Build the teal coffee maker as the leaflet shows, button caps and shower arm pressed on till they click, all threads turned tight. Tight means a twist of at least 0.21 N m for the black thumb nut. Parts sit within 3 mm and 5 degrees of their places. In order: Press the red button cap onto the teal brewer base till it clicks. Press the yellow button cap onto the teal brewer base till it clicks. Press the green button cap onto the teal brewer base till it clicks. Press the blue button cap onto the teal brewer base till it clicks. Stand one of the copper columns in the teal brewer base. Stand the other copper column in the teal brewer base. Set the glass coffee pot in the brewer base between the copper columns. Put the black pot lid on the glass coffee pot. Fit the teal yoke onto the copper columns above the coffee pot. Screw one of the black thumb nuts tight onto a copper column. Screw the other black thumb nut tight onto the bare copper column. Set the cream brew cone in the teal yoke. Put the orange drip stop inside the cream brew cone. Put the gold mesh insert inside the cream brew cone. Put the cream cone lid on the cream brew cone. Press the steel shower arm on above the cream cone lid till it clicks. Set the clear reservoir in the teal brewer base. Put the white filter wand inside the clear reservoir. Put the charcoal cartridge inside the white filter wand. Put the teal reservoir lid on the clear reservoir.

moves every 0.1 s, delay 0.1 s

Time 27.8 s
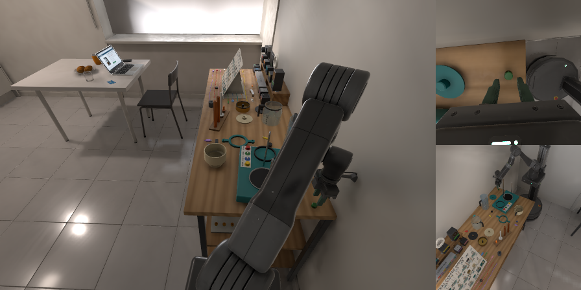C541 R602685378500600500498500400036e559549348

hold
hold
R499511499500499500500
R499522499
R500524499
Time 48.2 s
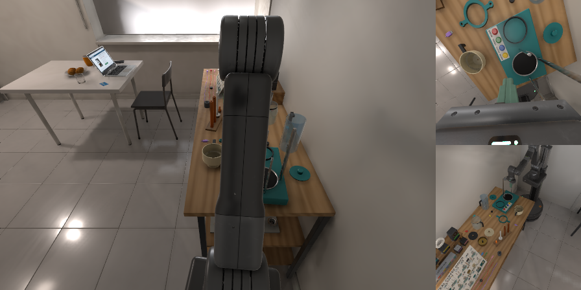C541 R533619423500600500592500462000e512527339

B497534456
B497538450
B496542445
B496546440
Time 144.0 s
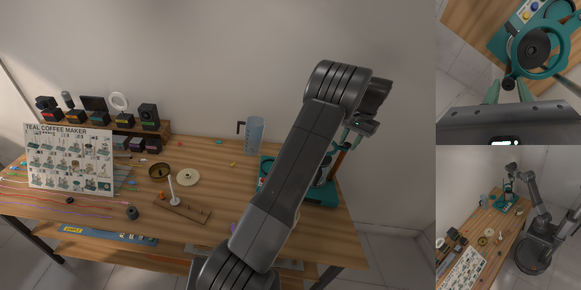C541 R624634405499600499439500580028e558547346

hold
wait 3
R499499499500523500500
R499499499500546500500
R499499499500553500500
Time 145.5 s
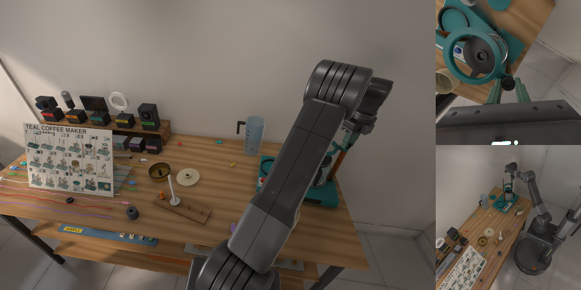C541 R625634405500600500594500533027e558547346

R498499498499554500500
R498499498499554501500
R498499498499553501500
R498499498500553500500
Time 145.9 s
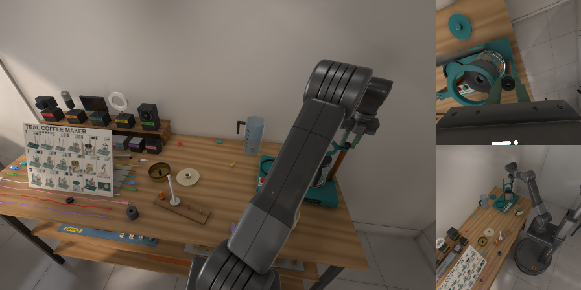C541 R625634405500600500588500453027e558547346

R498499498500554500500
R498499499500554501500
R498499499499554501500
R498499499499553500500
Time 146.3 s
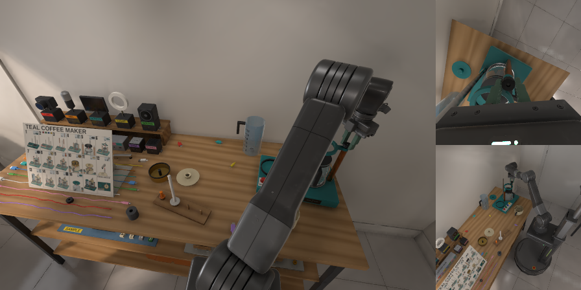C541 R625634405500600500525500403027e558547346

R498499499500553500500
R498499499500554500500
R498499499500554500500
R498499499499554500500
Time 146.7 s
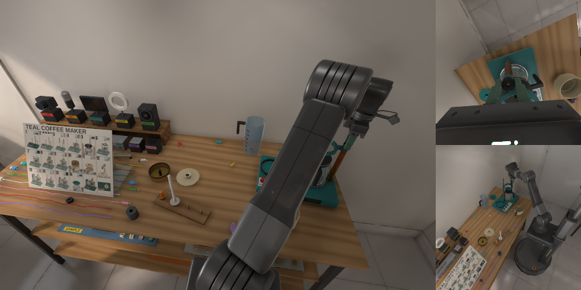C541 R625634405500600500446500416027e558547346

R498499499499554500500
R498499499500553500500
R498499499500553500500
R498499499500554500500
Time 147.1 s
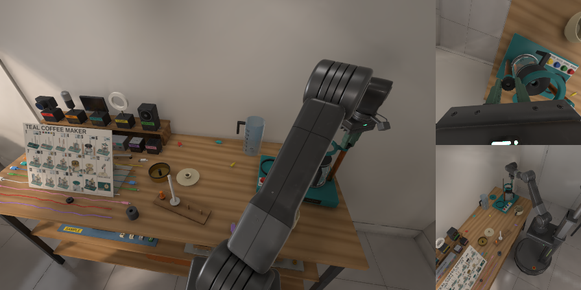C541 R624634405500600500400500492027e558547346

R498499499500550500510
R498499499500531500508
hold
hold
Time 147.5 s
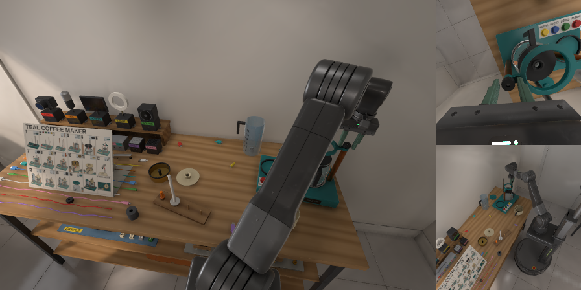C541 R624634405500600500408500539037e558547346

R499500499500496500500
R500500499500477500500
R499499499500457500500
R499498499500448500500
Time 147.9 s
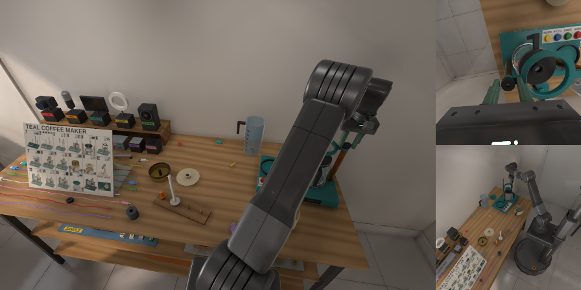C541 R625635405500600500401500516035e558547346

R499498499500447500500
R499499499500447500500
R499499499501446500500
R499499500501446500500
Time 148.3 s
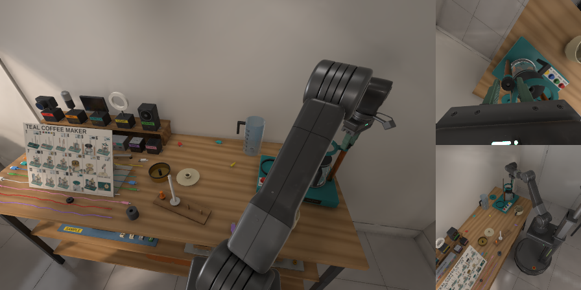C541 R624634405500600500421500439035e558547346

R499499499500447500500
R498499499500447500500
R498499499500446500500
R499499499500446500500
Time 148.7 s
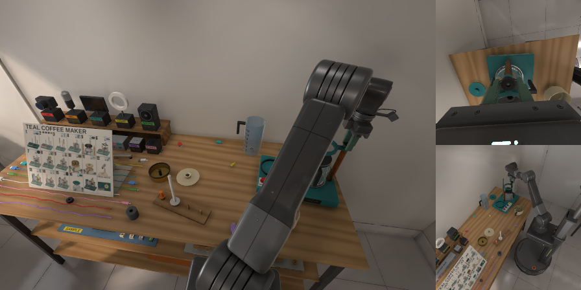C541 R624634405499600500491500400035e558547346

R499499499500446500500
R499499499500446500500
R499499499500447500500
R499499499501447500500
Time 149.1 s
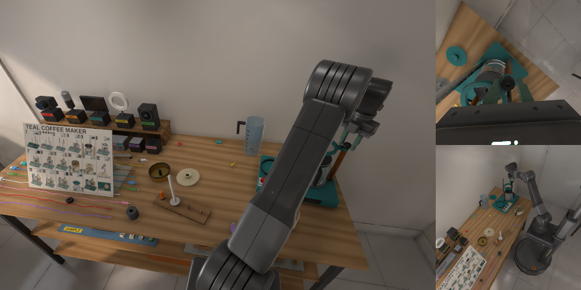C541 R624635405500600500567500426035e558547346

R499499499501446500500
R499498499500446500500
R498499500500447500500
R498499500500447500500
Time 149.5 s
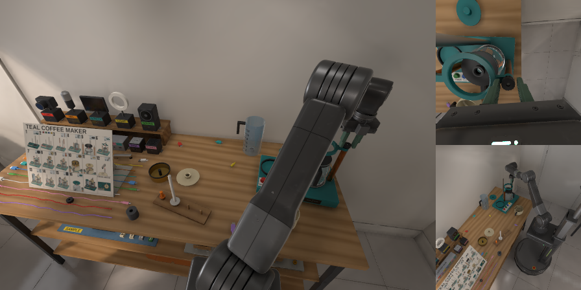C541 R625634405499600500600501499035e558548346

R499499499500446500500
R499499499501446500500
R499499499501447500500
R499498499501447500500
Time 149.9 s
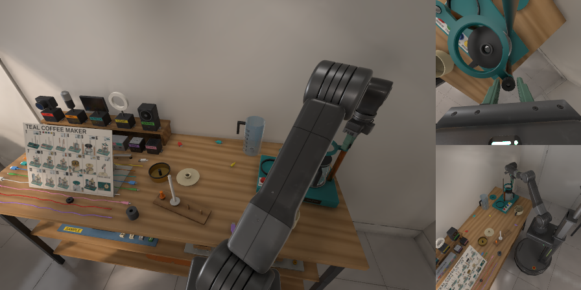C541 R624635405499600500569501572035e558548347

R499498499500446500500
R499499499500446499500
R498499499501446500500
R498499499501447500500
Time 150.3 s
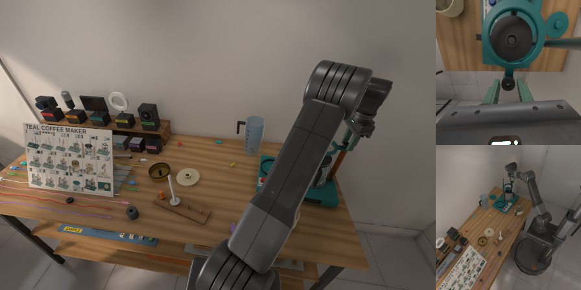C541 R624635405499600500494500600035e558548347

R499499499501451500500
R499499499500469500500
hold
hold
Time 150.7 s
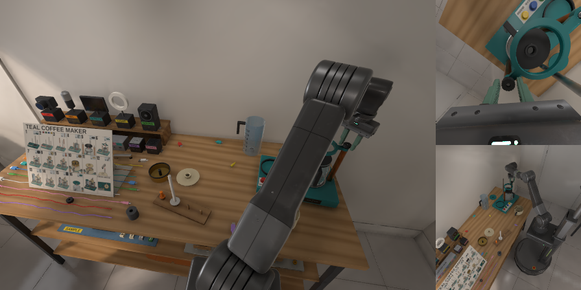C541 R624634405499600500440500580035e558548346

R499499499500500500465
hold
hold
hold
hold
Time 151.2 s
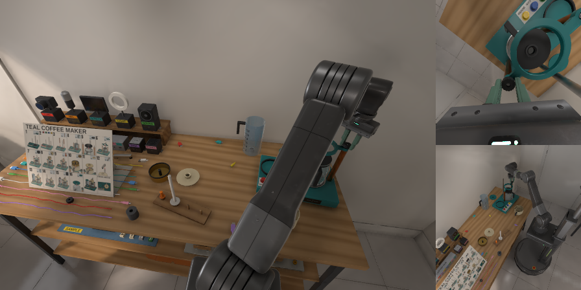C541 R625635405499600499440500580027e559548347

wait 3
R498499499500521499500
R498499499500543499500
R499499499500550500500
R499499499499551500500
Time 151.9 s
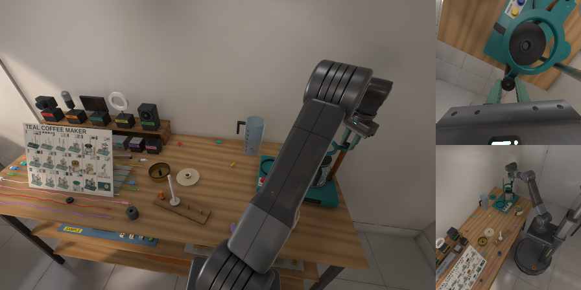C541 R624635405499600500468500595027e558547346

R499499499499551500500
R499499499499551500500
R498499499499550500500
R498499499499550500500
